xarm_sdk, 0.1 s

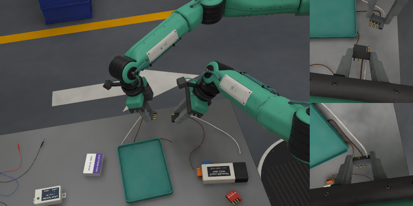R 740 -136 900, -24 10 -96, -38 -92 0, 32. L 649 -86 917, 56 -13 -81, -24 -97 -1, 32. Camera 846 628 1843, -11 -64 -76, -97 25 -7
right.set_servo_cartesian([740.2, -136.4, 900.3, -179.8, 15.3, -22.3])
right.set_gripper_position(247)
left.set_servo_cartesian([648.8, -86.4, 917.3, -179.6, -35.4, -13.9])
left.set_gripper_position(246)

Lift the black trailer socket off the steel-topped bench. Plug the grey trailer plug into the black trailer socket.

right.set_servo_cartesian([746.1, -130.1, 914.0, -180.2, 15.2, -23.6])
right.set_gripper_position(170)
left.set_servo_cartesian([677.1, -87.5, 924.3, -180.2, -36.0, -20.5])
left.set_gripper_position(172)
